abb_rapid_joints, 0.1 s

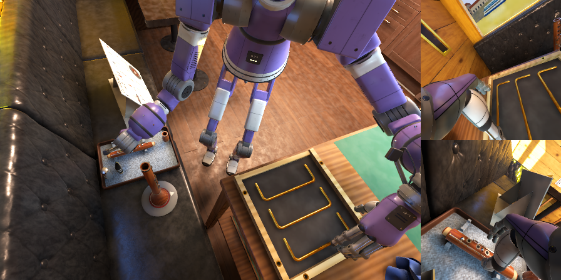R joints 40 8 22 64 -29 -93 121, 327 -434 80, 0 -1 -100, -78 -63 1, 42, tips 15 18 124, 23 75 126, 6 75 125, -10 40 66. L joints 49 56 0 108 70 -82 -11, 501 340 447, -1 1 -100, -88 48 1, 96, tips 15 12 123, 21 -106 124, 4 -106 125, -13 -107 122. Torso joints 370. Base. Camera 679 -9 936, -51 -7 -86, -29 95 9
T_ROB_R: MoveAbsJ [39.9,7.6,21.8,63.6,-29.1,-93.4,121.1], vmax, fine, tool0;
T_ROB_R: g_MoveTo 42.0;
T_ROB_R: Set_thumb [14.8,18.4,124.2];
T_ROB_R: Set_index [23.3,75.4,125.7];
T_ROB_R: Set_middle [6.4,75.4,125.4];
T_ROB_R: Set_ring [-9.9,40.4,66.0];
T_ROB_L: MoveAbsJ [49.3,56.0,0.0,107.8,69.7,-81.9,-10.9], vmax, fine, tool0;
T_ROB_L: g_MoveTo 96.0;
T_ROB_L: Set_thumb [15.0,12.0,123.1];
T_ROB_L: Set_index [21.1,-105.7,124.2];
T_ROB_L: Set_middle [4.0,-106.2,125.3];
T_ROB_L: Set_ring [-12.5,-106.9,121.6];
Set_torso [369.6];
Set_base [0.0,0.0,0.0];

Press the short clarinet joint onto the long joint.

T_ROB_R: MoveAbsJ [41.1,7.9,21.7,58.5,-29.2,-90.0,122.9], vmax, fine, tool0;
T_ROB_R: g_MoveTo 41.7;
T_ROB_R: Set_thumb [14.9,18.1,124.2];
T_ROB_R: Set_index [23.3,75.3,125.7];
T_ROB_R: Set_ring [-9.9,40.4,66.1];
